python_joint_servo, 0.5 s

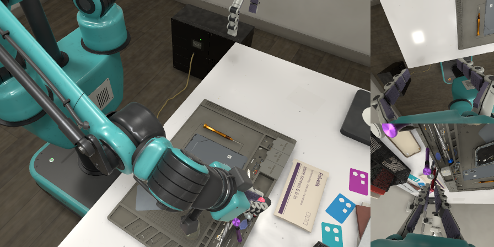R joints 8 39 117 35 73 -67, 732 -139 128, 36 50 -79, -81 59 1, 13. L joints 14 8 107 0 90 -14, 482 288 201, 0 0 -100, 0 -100 0, 116. Torso joints 12. Camera 761 -431 704, -34 52 -78, 84 54 -1
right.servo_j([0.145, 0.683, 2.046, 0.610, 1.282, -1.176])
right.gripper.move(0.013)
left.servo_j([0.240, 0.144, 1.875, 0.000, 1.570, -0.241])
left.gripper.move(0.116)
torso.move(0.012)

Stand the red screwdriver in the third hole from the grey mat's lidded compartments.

right.servo_j([0.146, 0.690, 2.057, 0.611, 1.283, -1.177])
right.gripper.move(0.000)
